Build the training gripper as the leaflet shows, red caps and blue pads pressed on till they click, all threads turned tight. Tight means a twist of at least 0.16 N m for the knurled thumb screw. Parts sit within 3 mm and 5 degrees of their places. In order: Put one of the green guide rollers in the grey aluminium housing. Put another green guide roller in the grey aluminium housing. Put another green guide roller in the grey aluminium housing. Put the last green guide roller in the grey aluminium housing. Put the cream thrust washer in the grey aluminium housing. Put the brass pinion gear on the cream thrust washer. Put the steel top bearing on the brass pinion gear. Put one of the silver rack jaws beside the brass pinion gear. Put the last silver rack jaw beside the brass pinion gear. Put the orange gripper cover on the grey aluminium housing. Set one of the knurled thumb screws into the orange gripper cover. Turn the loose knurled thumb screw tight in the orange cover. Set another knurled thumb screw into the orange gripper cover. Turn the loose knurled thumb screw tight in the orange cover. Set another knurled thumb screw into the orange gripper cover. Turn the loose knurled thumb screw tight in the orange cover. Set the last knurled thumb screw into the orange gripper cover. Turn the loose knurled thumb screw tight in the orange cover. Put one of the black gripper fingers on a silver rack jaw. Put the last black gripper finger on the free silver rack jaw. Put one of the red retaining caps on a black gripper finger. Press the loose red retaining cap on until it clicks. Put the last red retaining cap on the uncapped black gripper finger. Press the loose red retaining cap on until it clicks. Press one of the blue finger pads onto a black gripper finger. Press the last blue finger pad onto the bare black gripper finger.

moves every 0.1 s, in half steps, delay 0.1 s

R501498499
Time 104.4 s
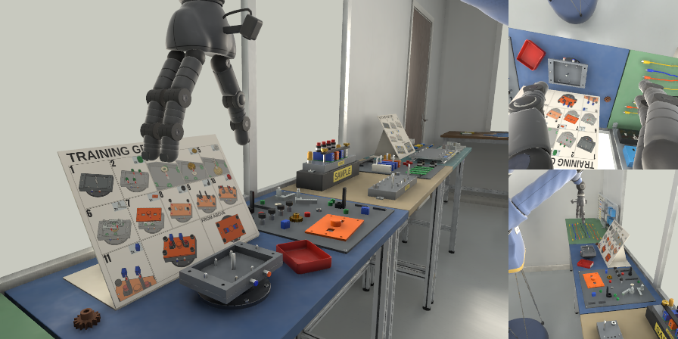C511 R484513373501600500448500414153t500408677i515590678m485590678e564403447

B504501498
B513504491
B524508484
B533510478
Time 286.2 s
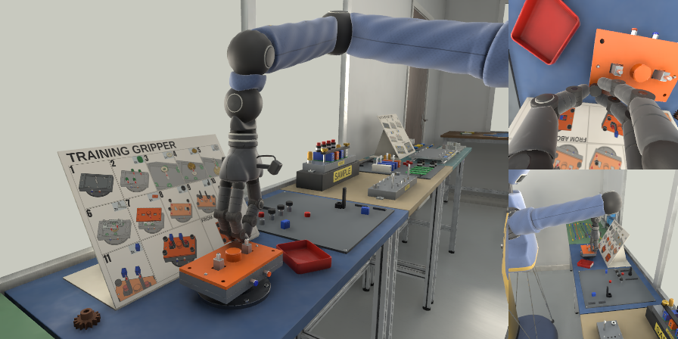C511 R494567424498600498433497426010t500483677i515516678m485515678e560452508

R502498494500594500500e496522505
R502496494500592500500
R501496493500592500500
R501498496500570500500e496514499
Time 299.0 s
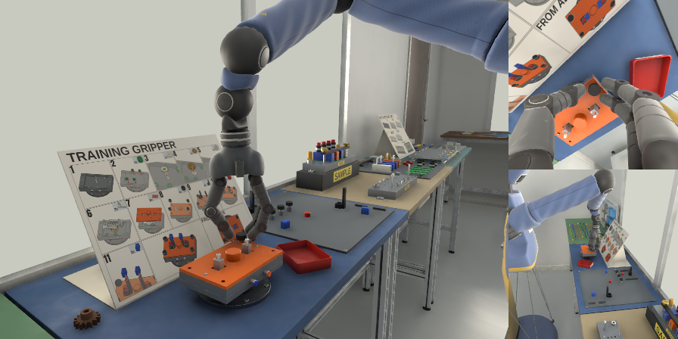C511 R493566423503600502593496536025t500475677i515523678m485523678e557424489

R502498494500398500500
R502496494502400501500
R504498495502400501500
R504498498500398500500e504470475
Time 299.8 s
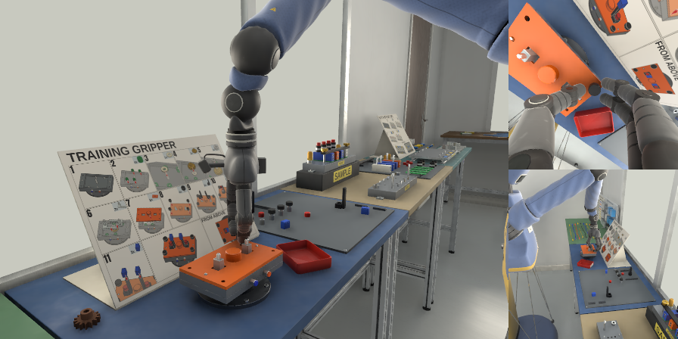C511 R494566423499600504468496595025t500475677i515523678m485523678e558409477

R501502498500416500500t500505500i500495500m500495500
R501498498500456500500
R503498500500488500500t500505500i500495500m500495500
Rt500505500i500494500m500495500
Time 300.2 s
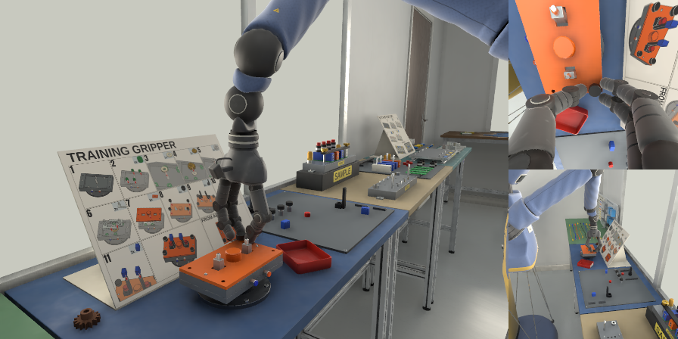C511 R495566423498600503428496569018t500479677i515519678m485519678e558406475

R500498497t500505500i500499500m500495500
Rt500500499m500495500
Rt500503499i500497499m500498499
Rt500510496i500490497m500493497
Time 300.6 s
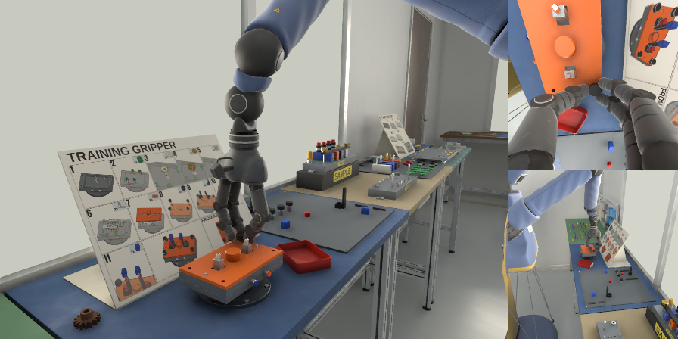C511 R495566423498600503428496569013t500481677i515518679m485516678e559406475

Rt500516494i500486495m500490495
Rm500490496
R500498497500516500500
R498498496500552500500
R498498496500584500500e493526519
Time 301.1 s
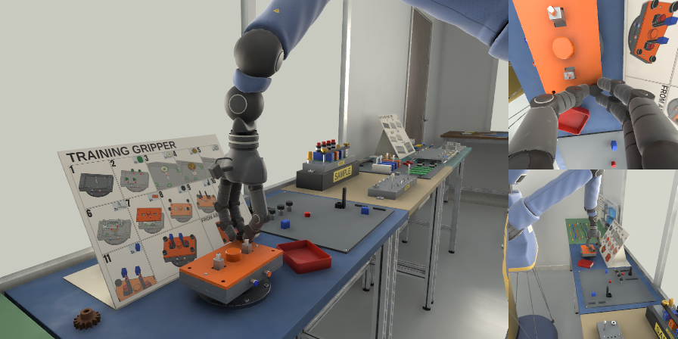C511 R495567423498600503441496581010t500483676i515516678m485514677e558408476

R497498498500598500500t500516493i500486495m500489496
R497498498500600500500t500519492i500484494m500487495
R497498498500602500500t500520491e492534524
R496498499502602501500
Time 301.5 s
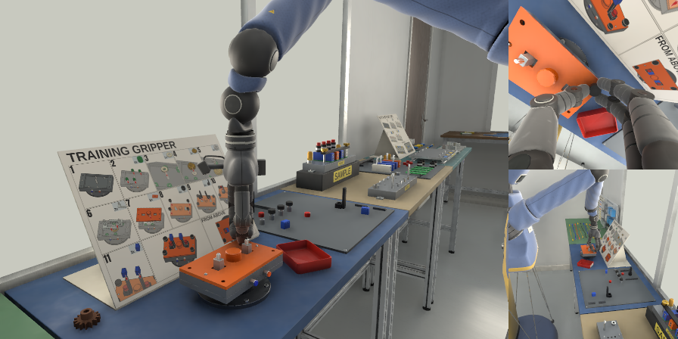C511 R494567423501600503511496599009t500483676i515516678m485514677e557414481

R496498499502604501500
R497498500500602500500e497538530
R497498500500602500500
R499498502500602500500
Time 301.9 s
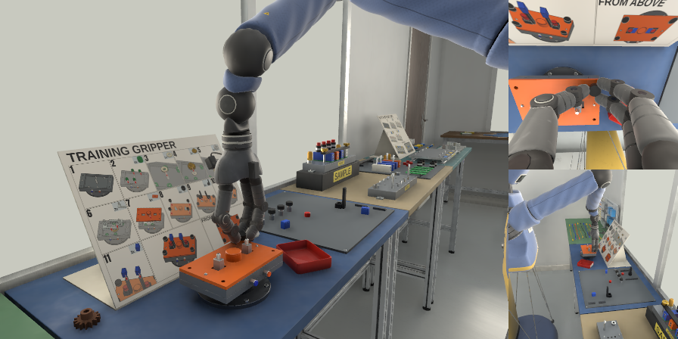C511 R493567423503600503577496563009t500483676i515516678m485514677e556422487

R499498502500602500500e503538532
R500498503500600500500
R500498503502598501500
R500498503500598500500e505536529
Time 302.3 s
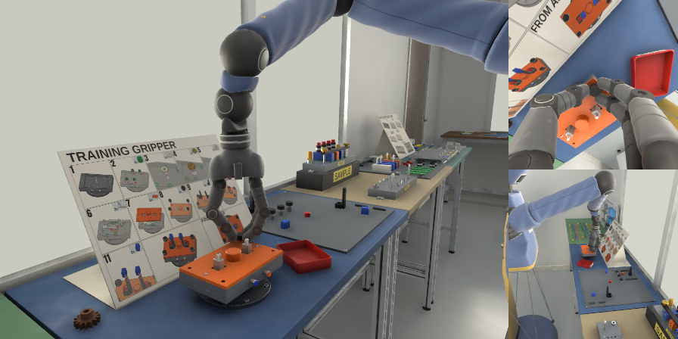C511 R493567423503600500600497492009t500483676i515516678m485514677e557430494

R502498501500598500500
R503498502500600500500
R503498502500598500500e508536526
R504498501500598500500
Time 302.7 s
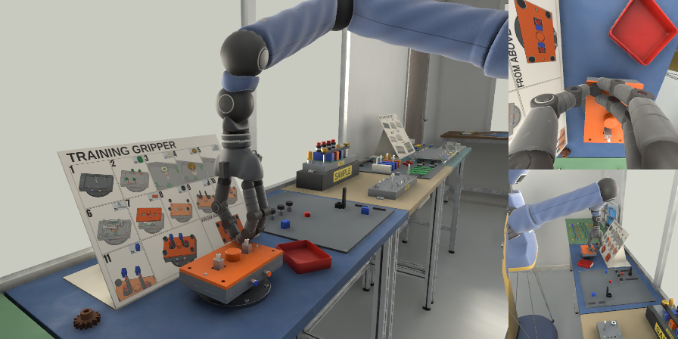C511 R493567424502600498569497428009t500483676i515516678m485514678e558437500

R504496501500598500500
R506498499500596500500e505530519
R504498498500596500500
R504496498500594500500
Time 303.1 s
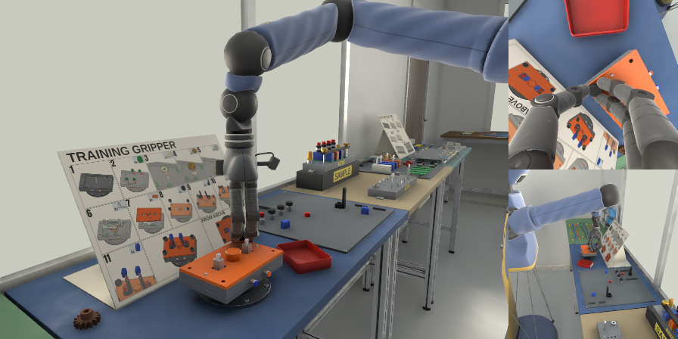C511 R494567424500600497503497400009t500484676i515516678m485514678e560444505

R505498496500594500500e503528515
R505498496501596498500
R504496495501596498500
R504498495500590500500e499522507
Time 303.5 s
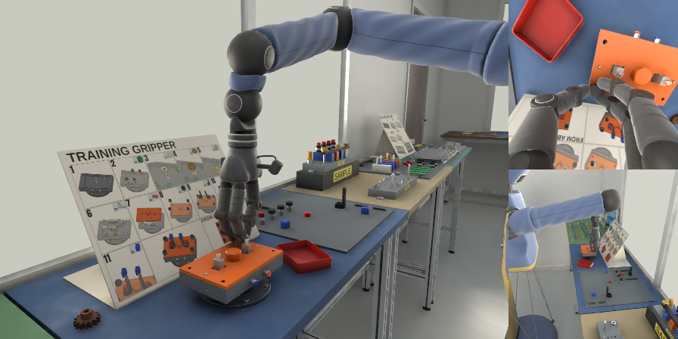C511 R494567424498600498437497422009t500484676i515516678m485514678e560450507

R504498495500558500500
R501496496500524500500
Rm500484493
hold
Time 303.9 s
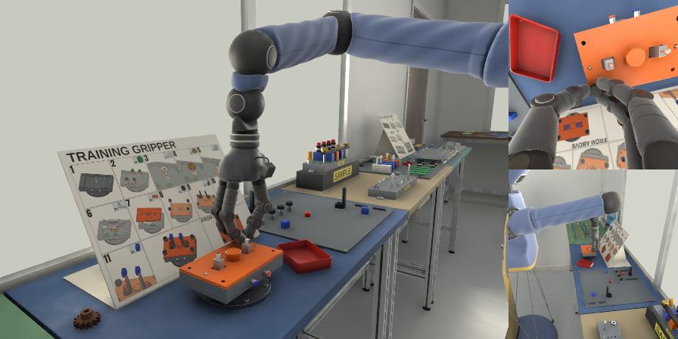C511 R495567424497600498419497441009t500484676i515514678m485516678e560451508

hold
R500498497502514501500e499482492
R500498497502526501500e500466487
R500496497500520500500
hold
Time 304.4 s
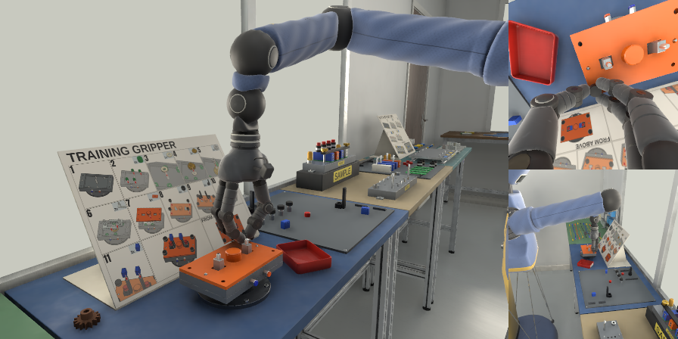C511 R495567424497600499413497450009t500484676i515513678m485516678e560446506

hold
Rt500514494i500491496m500487495
Rt500505498i500497499m500495499
Rt500499500i500501500m500501500
Rt500498500i500502500m500502500
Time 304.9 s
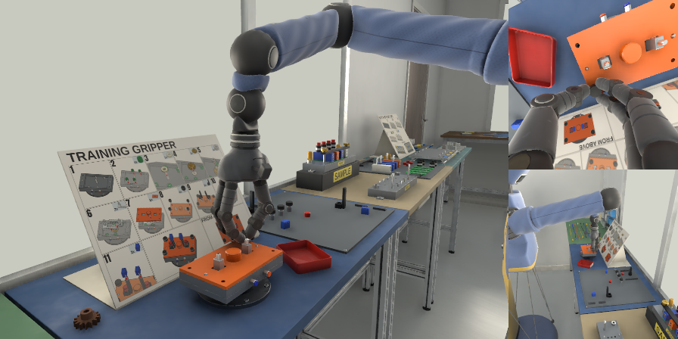C511 R495567424497600499413497451010t500483676i515513678m485517678e560446506

Rt500497500i500504500m500503500
Rt500496500i500505500m500504500
R498498499t500494500i500509500m500506500
Rt500496500i500509500m500504500
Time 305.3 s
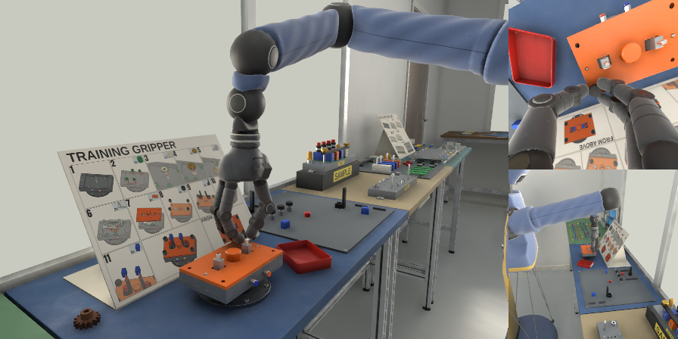C511 R495567424497600499413497452017t500479676i515517678m485521678e560446506

Ri500508500m500502500
Rt500499500i500503500
R501496496i500499500m500499500
R500488497
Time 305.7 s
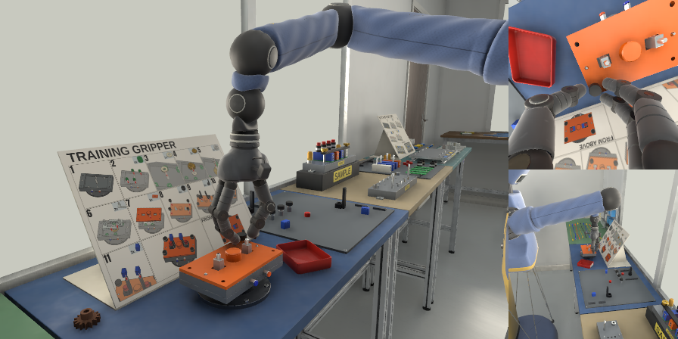C511 R495567424497600499413497452026t500476676i515525678m485524678e560446506

R501476498e506484499
R502464501500498500500e511472499
R505458506500492500500e516474502
R513472525500476500500
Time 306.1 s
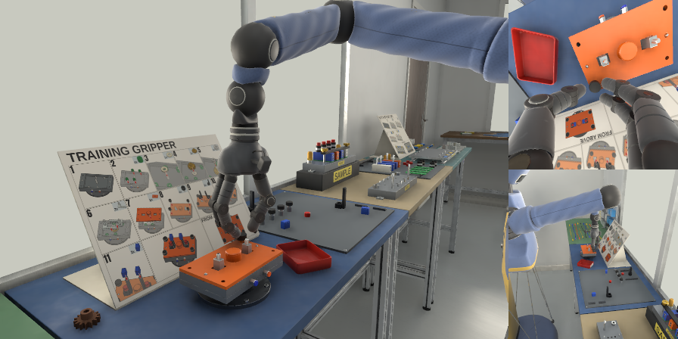C511 R495561425497600499413497450025t500476676i515523678m485523678e563441506

R518490549500462500500
R525502572501446498500
R531506587501432498500e563492549
R535508593500428500500e570492549
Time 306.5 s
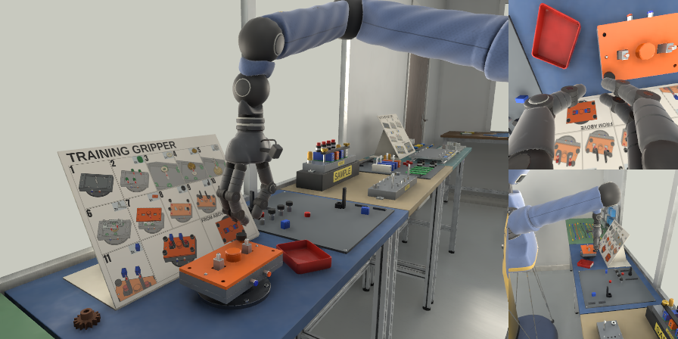C511 R499560437498600498434497425025t500476676i515523678m485523678e574439515

R535508595500426500500e571490545
R535508593503426500500
R533508591503426500500
R533508591503428500500
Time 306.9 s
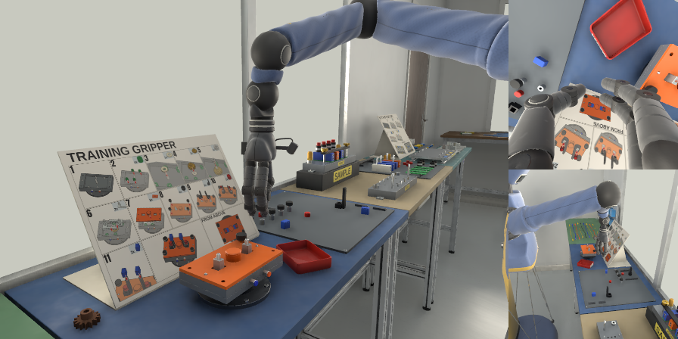C511 R507562458499600497484497401025t500476676i515523678m485523678e589437524

R533508594501428498500e562494531
R533508594501426498500e559490525
R532506593503426500500e556492523
R535506595503426500500e556494523
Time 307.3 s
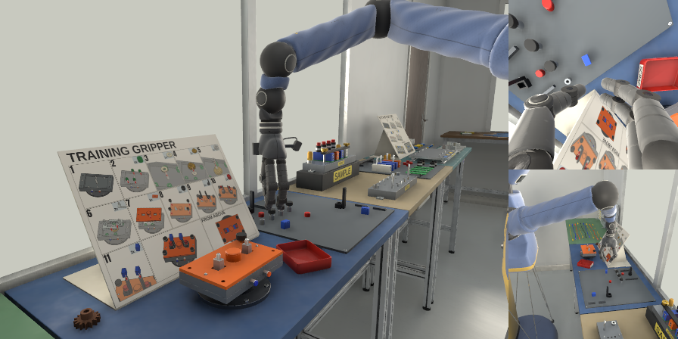C511 R514564479501600497538496407025t500476676i515523678m485523678e603435530

R535508593503426500500e553496520
R533508594502426501500e549492515
R535508593503426500500e551496516
R532506586503432500500e549524525
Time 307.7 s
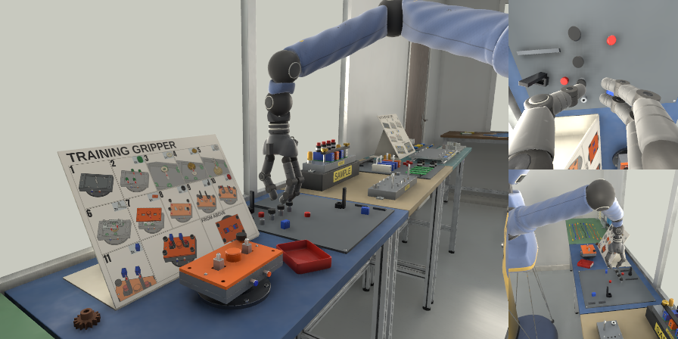C511 R522567500503600498581497441025t500476676i515523678m485523678e614433534

R527506576503440500500e542530525
R522506563501450498500e531518516
R517504543503464500500e523518513
R508508522503480500500e515528514
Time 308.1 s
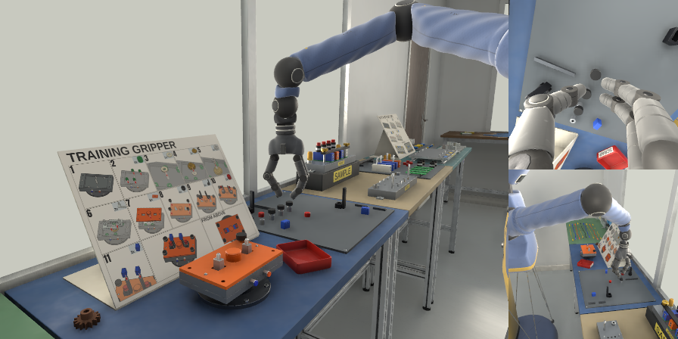C511 R527569516504600499598496479025t500476676i515523678m485523678e622438538

R504510505502492501500e506532512
R501508498e501524508
R501502498
hold
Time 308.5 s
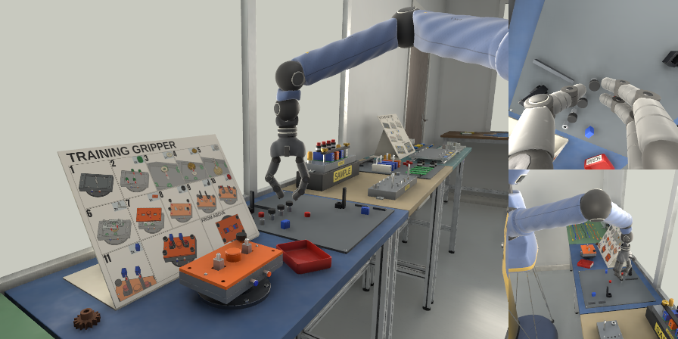C511 R528571518503600500599497486025t500476676i515523678m485523678e623442539

R500498497
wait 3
R501506496500500497500
R502514494
R501522496
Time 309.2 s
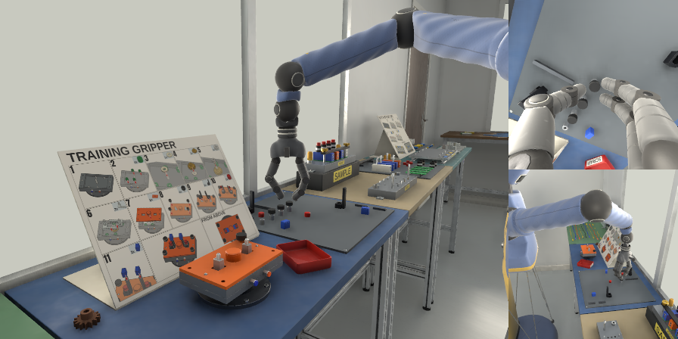C511 R528572518504600500599496485025t500476676i515523678m485523678e622443539

R501522498
R501518498
R502510497
R501504496
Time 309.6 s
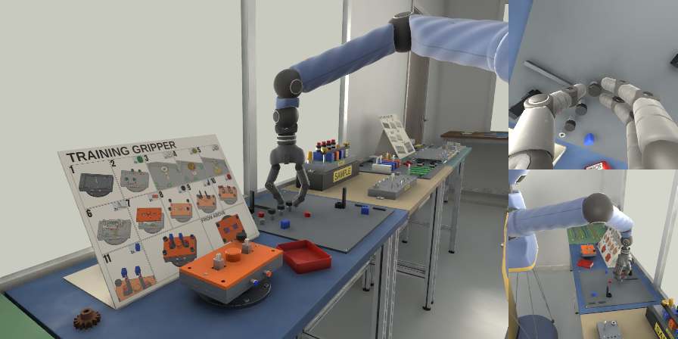C511 R528577518504600500599496485025t500476676i515523678m485523678e621445540

hold
hold
R501496498t500504500i500496500m500495500
Rt500505500i500495500m500494500
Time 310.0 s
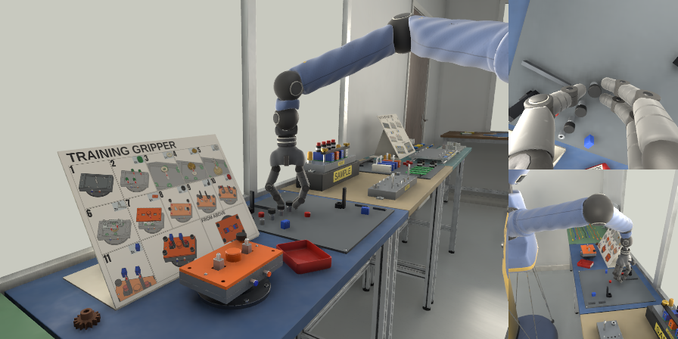C511 R528578518504600500599496485024t500476676i515523678m485522678e621445540

hold
Rt500505500i500495500m500494500
Rt500505500i500495500m500494500
Rt500499500i500495500m500499499
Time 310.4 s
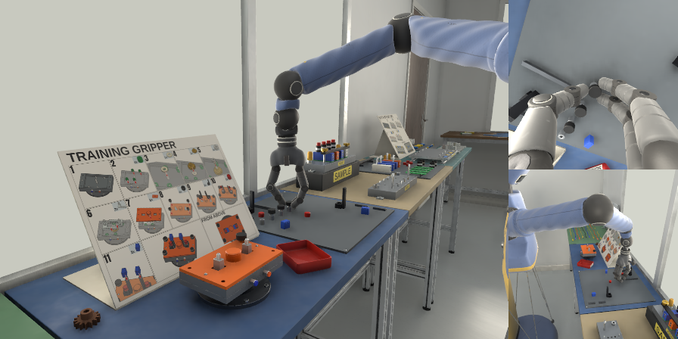C511 R528577518504600500599496485014t500481677i515517678m485517679e621445540

Rt500501500i500499500m500497499
Rt500505498i500498499m500495498
Rt500510497i500497498m500493498
Ri500496498
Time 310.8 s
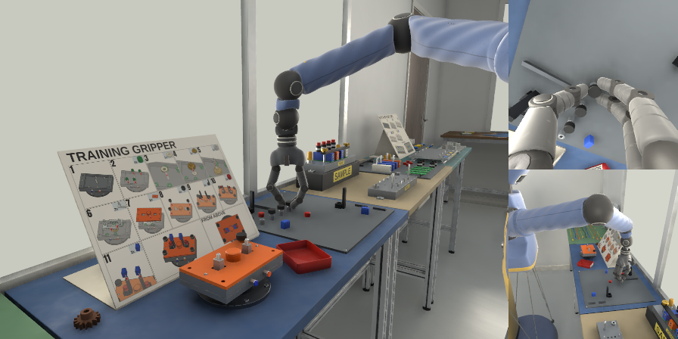C511 R528577518504600500599496485012t500481677i515516678m485516679e621445540

Rt500508497
Ri500495498
hold
Rm500493497
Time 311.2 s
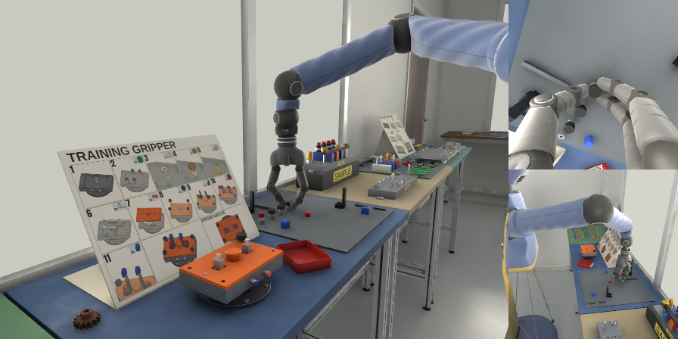C511 R528577518504600500599496485012t500482677i515516678m485516679e621445540

hold
R500496497
R500486497
R501474496
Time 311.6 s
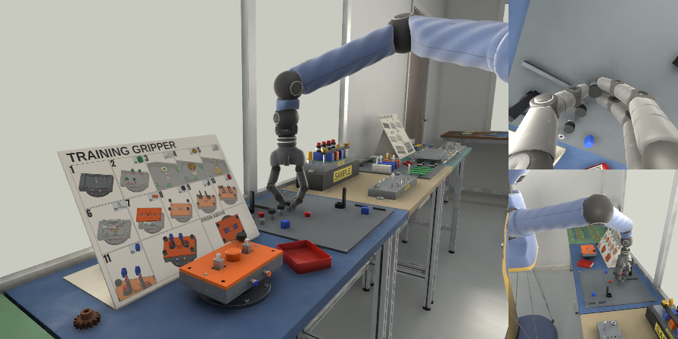C511 R528577518504600500599496485012t500482677i515516678m485516678e621445540

R501462496
R499454494
R498454486500492500500
R495462471500480500500e493476489
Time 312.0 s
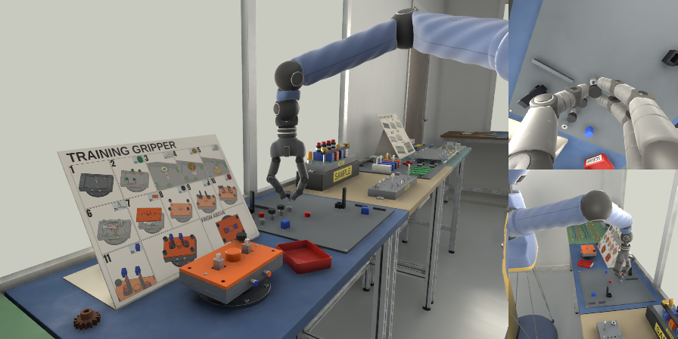C511 R528568517504600500599496487012t500482677i515516678m485516678e623441539

R491476443500464500500e477474484
R487486419501448498500
R485492402501436498500
R484494394498430499500t500509496i500494498m500492497
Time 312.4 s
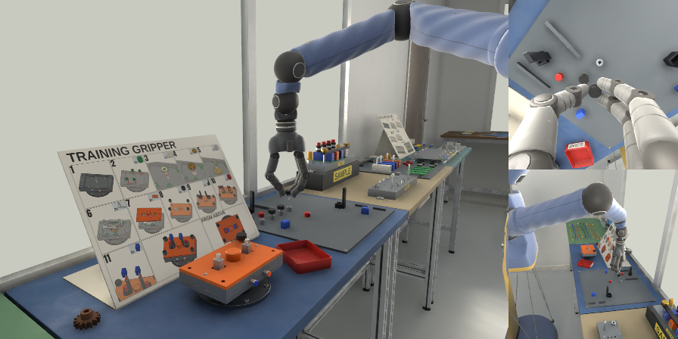C511 R525565501504600502597496524012t500482677i515516678m485516678e615435535

R485494392498428499500m500491497e444480472
R485492392498428499500t500510496i500493498e440476466
R484490389500428500500e439478465
R483492388499428502500e438480462
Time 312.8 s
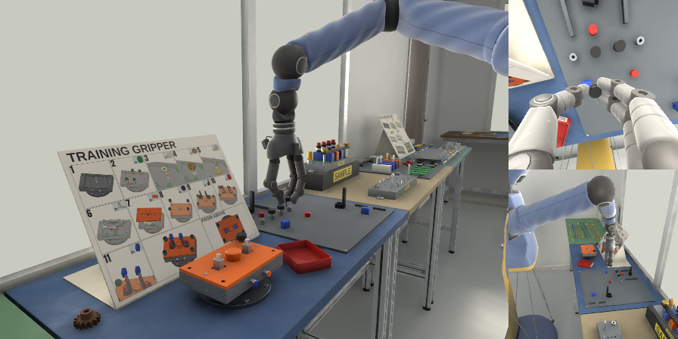C511 R522564478503600504570495571011t500482676i515516678m485516678e601429527

R485494392498430499500
R485494392498428499500
R483492391497428500500
R485492392497428500500e438482449
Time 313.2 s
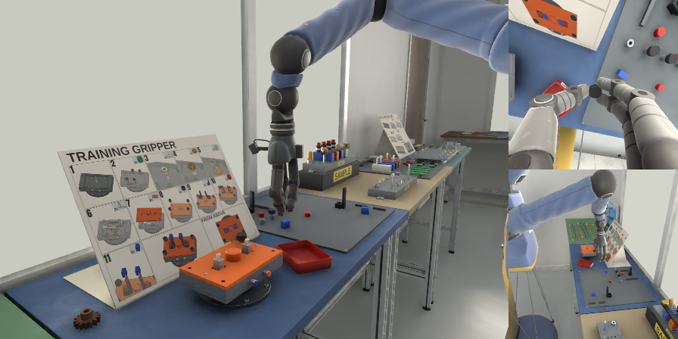C511 R518563455502600504524495597011t500482676i515516678m485516678e587425516

R485492392500428500500
R484492389500428500500
R484494389498428499500
R484492394497430500500
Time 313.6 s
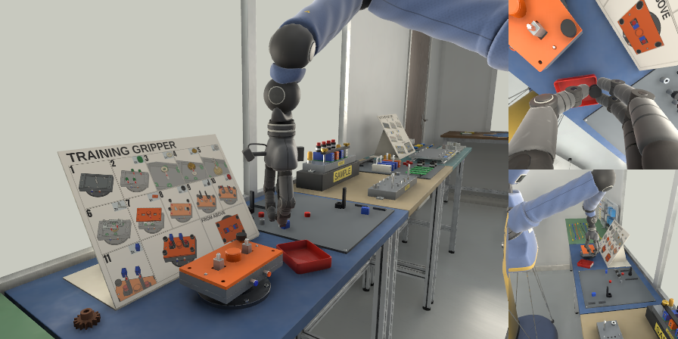C511 R514562432500600505470495595011t500482676i515516678m485516678e571420502

R486494403497436500500e451488442
R488494415499444502500
R490496431499456502500
R494498450498466499500
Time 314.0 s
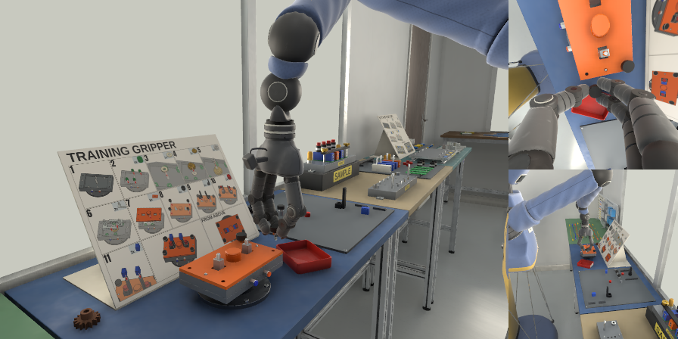C511 R512561414497600504433496574011t500482676i515516678m485516678e562417490

R495506474498482499500
R499510489t500509497i500494498m500492498
R501508496t500507498i500495498m500493498
hold
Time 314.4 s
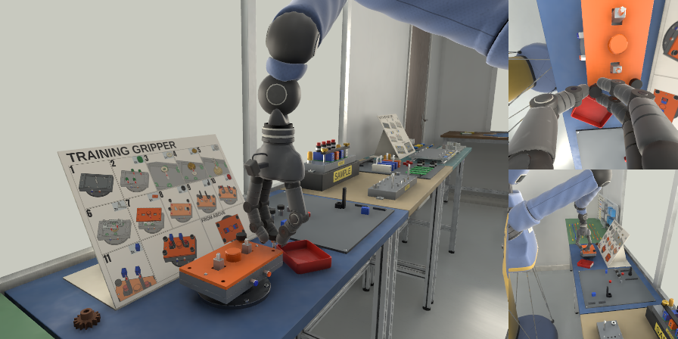C511 R511563411498600503427497568011t500482676i515516678m485516679e559418488

R500500497
hold
hold
hold
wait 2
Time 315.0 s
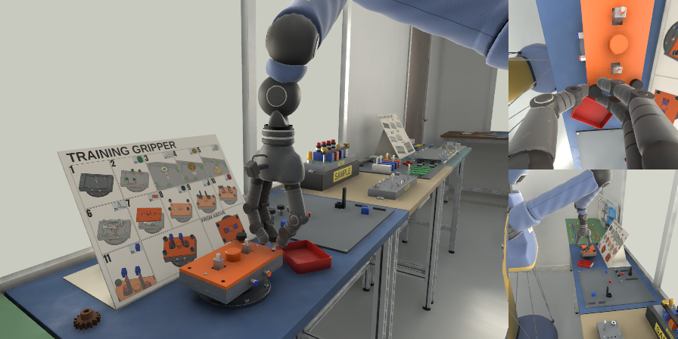C511 R511563411498600503427497568011t500482677i515516678m485516679e559419488

hold
R501498498502488501500
R501500498500478503500
R500500500499472502500
R502500501499472502500
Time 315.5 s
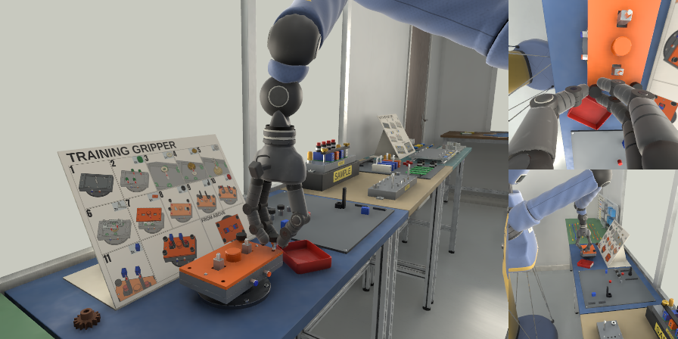C511 R511564411496600502418496558011t500482677i515516678m485516679e560418488

R500502500499480502500
R501504498500490500500
R500508497500496500500
R500510497
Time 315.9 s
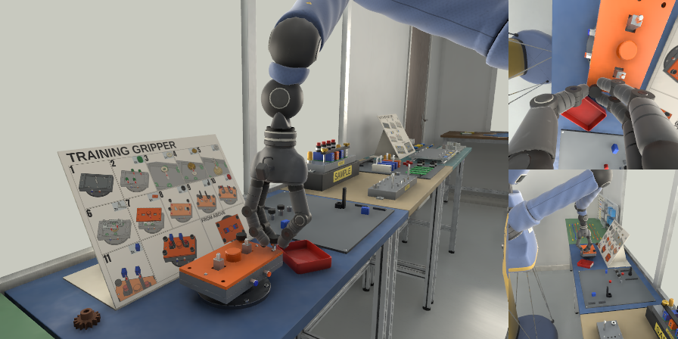C511 R511565411496600501413496549011t500482677i515516678m485516679e560419489

R500510497
R500508497
hold
R501502498
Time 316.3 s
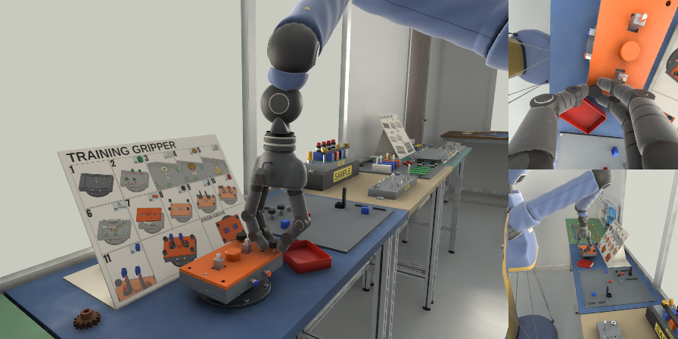C511 R511567411496600501413496549011t500482677i515516678m485515678e559420489

Rt500509497i500494498m500493498
Rt500510496i500493498m500492498
R501502498500506500500t500512495i500492497m500490497e498500496
R500500497501540498500t500514494i500490496m500489496
R498498496501578498500m500488496
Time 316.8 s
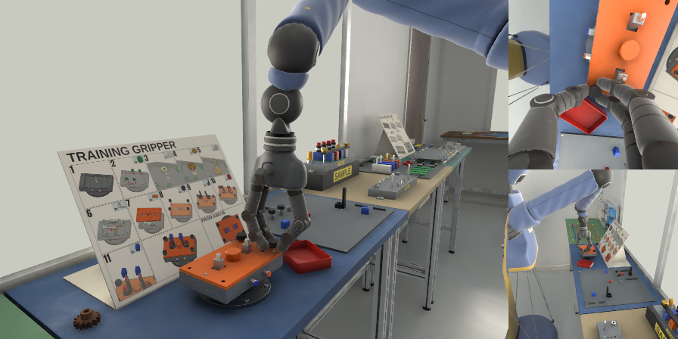C511 R511567411496600502420496559010t500483676i515515678m485515679e558420488

R498498496501596498500t500514494
R497498498500598500500i500490496e489524507
R498498499500596500500
R498498499500598500500
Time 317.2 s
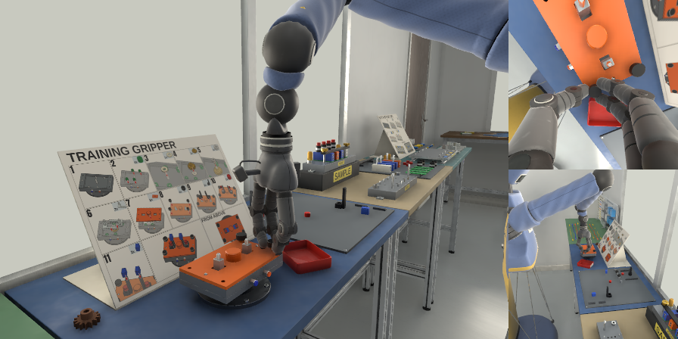C511 R510567411499600504479496598010t500482676i515515677m485515678e556425490

R498498499500598500500e496526512
R498498499500596500500
R498498499500596500500
R498498499500600500500e499526517
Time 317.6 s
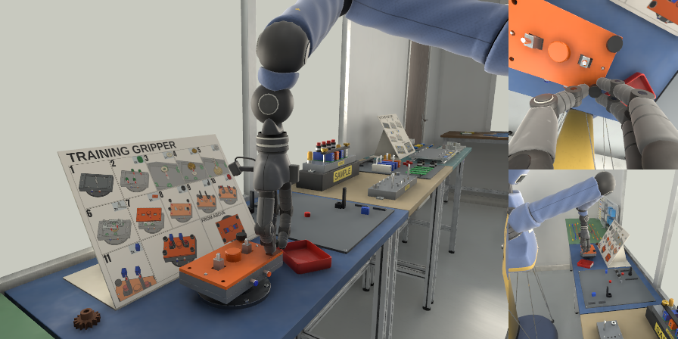C511 R510567411502600503549496587010t500482677i515515677m485515679e555431492

R500498500500602500500
R500498500500600500500
R499498502500598500500e504528524
R500498500500598500500
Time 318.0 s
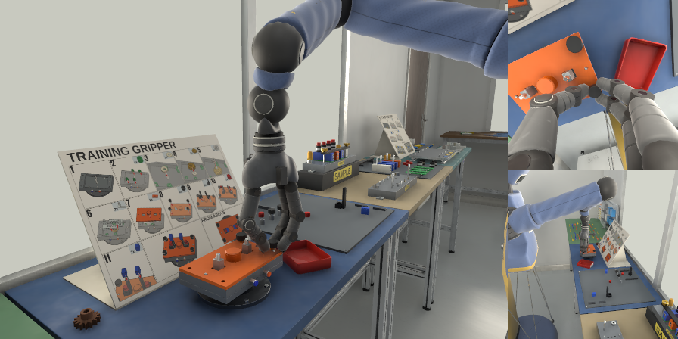C511 R509567411503600501595497530010t500482677i515515677m485515679e556436496

R502498501500596500500
R502498501500596500500e507528521
R502498501500596500500
R502498501500596500500
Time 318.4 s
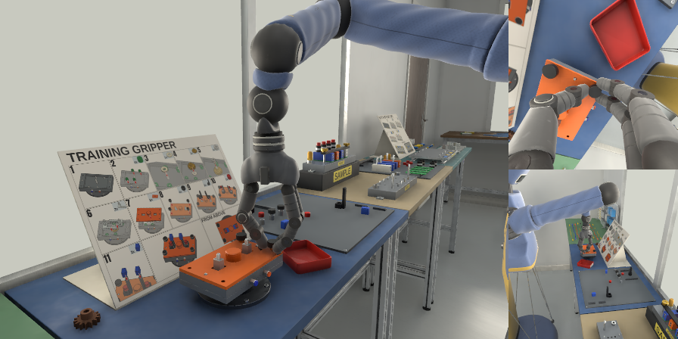C511 R509567412503600498591497459010t500482676i515515677m485515679e557442501

R502498501500598500500e508524519
R503498500500596500500
R503498500500596500500
R503498500500596500500
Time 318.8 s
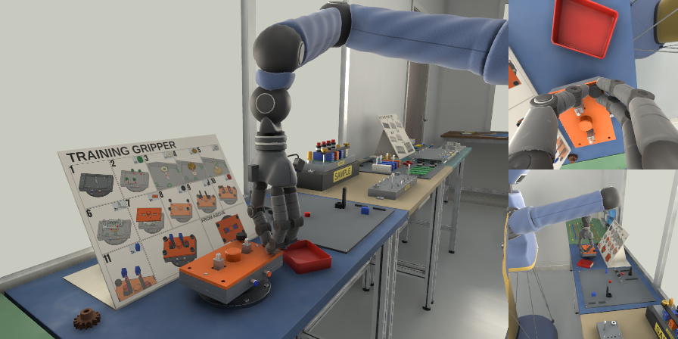C511 R510567412501600497541497409010t500483676i515515677m485515679e559448505

R504498498500596500500e506522515
R504498498500594500500
R504498498500594500500
R504498498500594500500e501516506
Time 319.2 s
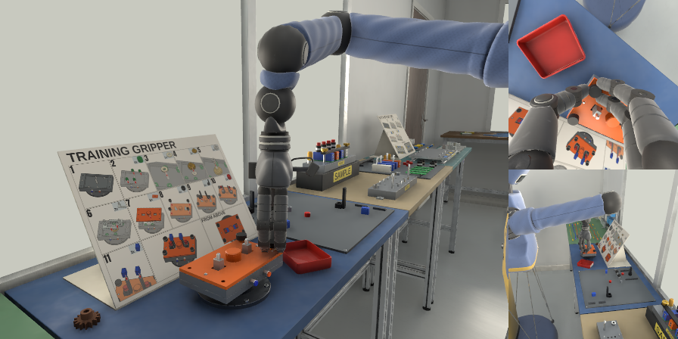C511 R510567412498600497472496404010t500483676i515515677m485515679e559452507

R502498497498592499500
R504498495500590500500e500490497
R502498497500590500500e500466487
R502498494500590500500
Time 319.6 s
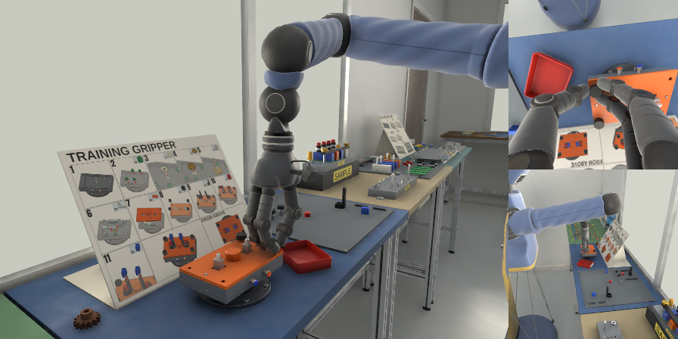C511 R511567412496600498417496444010t500483676i515515677m485515679e559450506

R501496496498588499500e495504494
R500498497498560499500
R500498497500526500500
hold
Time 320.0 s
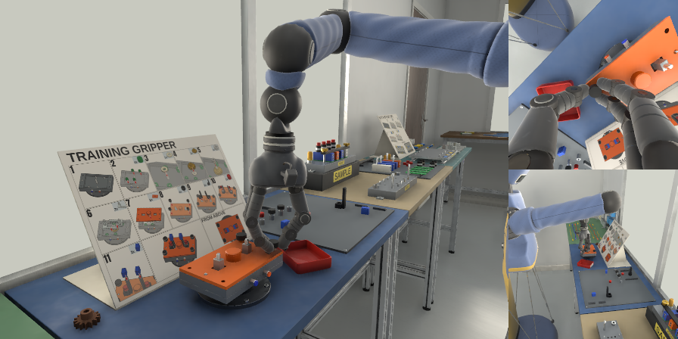C511 R511567412496600499401496486010t500483676i515515677m485515679e558451505

hold
Rt500512495i500492497m500490496
Rt500505498i500497499m500496498
Rt500499500i500501500m500501500
Rt500498500i500502500m500502500
R501498498t500497500i500503500m500503500
Rt500496500i500504500m500504500
Rt500495500i500506500m500508500
